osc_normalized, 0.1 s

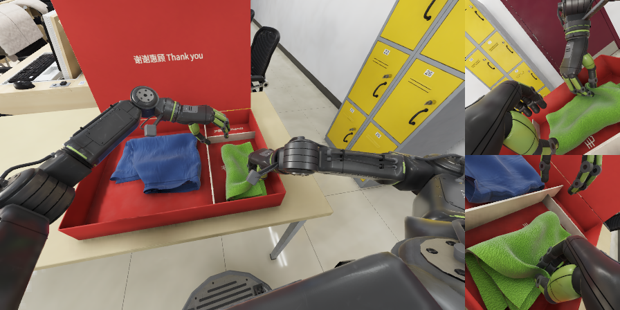R 389 -187 43, 0 0 -100, 98 21 0, 1, tips 17 44 121, 21 62 125, 3 59 125, -12 56 122, -27 57 109. L 515 -88 128, -8 -43 -90, 15 89 -44, 50, tips 15 -14 124, 21 -79 126, 4 -79 125, -13 -80 122, -27 -82 109. Base. Head -16 49. Camera 98 -23 521, 63 -18 -75, -28 -96 0

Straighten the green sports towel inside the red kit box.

[-0.001, 0.004, 0.012, -0.013, 0.048, 0.002, 1.00, 0.000, 0.000, 0.000, 0.000, 0.000, 0.000, 0.000, 0.000, 0.000, 0.000, 0.000, 0.000, 0.000, 0.000, 0.000, 0.000, 0.000, 0.000, 0.000, 0.000, 0.000, -0.04, 0.000, 0.000, 0.000, 0.000, 0.000, 0.000, 0.000, 0.000, 0.000, 0.000, 0.000, 0.000, 0.000, 0.000, 0.000, 0.000, 0.000, 0.000, 0.000, 0.000]
